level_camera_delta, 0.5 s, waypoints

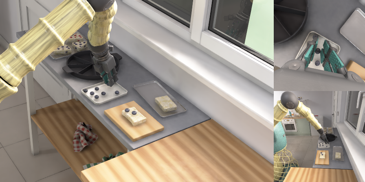R -63 1051 1738, 23 93 30, 77 1 -63, 19. Base. Camera 1105, 3 54 84, 100 -5 0

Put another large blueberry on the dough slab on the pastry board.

R554463381499500501499 B500500500
